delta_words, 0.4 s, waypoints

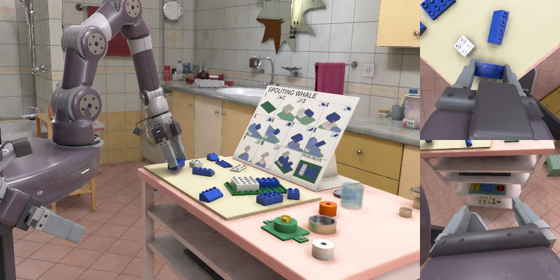R -248 298 677, 59 58 56, 71 -5 -70, 94. L -94 347 1304, 38 92 -12, -33 1 -94, 62. Base. Camera 391, 1 21 98, 100 -2 0

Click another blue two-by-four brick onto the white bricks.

R right 0 L right 52 up 33 near 48 cw 17 close 10
